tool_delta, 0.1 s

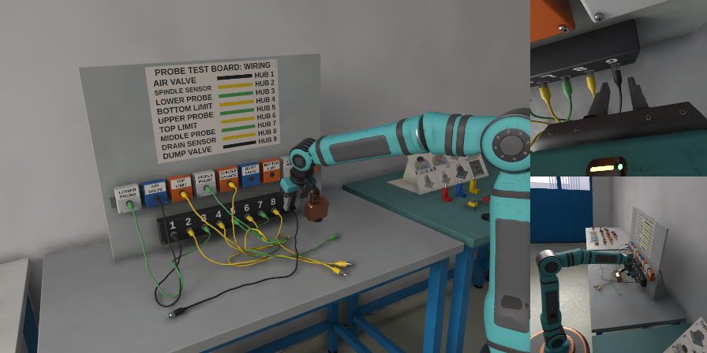R 66 501 1252, -20 89 41, 89 0 45, 33. Base. Camera 582, -2 30 95, 100 5 0

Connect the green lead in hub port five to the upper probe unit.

R482502457496499508500
